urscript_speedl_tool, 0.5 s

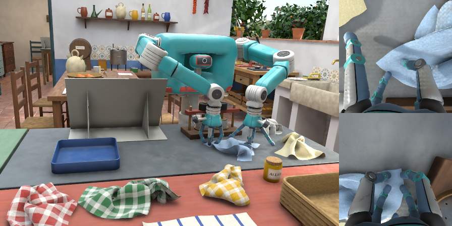R 196 439 1173, 0 100 0, 27 0 96, 31, tips 0 -22 123, 22 0 123, 0 23 123, -22 0 123. L 374 439 1187, 1 100 0, -44 0 -90, 30, tips 0 22 123, 92 0 112, 0 -22 123, -91 0 113. Base. Camera 452, 1 26 96, 100 -4 0

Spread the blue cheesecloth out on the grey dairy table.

speedl(in_tool([0.000, 0.000, 0.000, 0.00, 0.00, 0.00]), a=5) # right
rq_move(220) # right
set_thumb([0.000, 0.016, -0.002]) # right
set_index([-0.017, 0.000, 0.000]) # right
set_middle([0.000, -0.016, 0.000]) # right
set_ring([0.017, 0.000, 0.000]) # right
speedl(in_tool([0.000, 0.000, 0.000, 0.00, 0.00, 0.00]), a=5) # left
rq_move(222) # left
set_thumb([0.000, -0.017, 0.001]) # left
set_index([0.000, 0.000, 0.000]) # left
set_middle([0.000, 0.013, 0.000]) # left
set_ring([0.000, 0.000, 0.000]) # left
set_base([0.000, 0.000, 0.000])
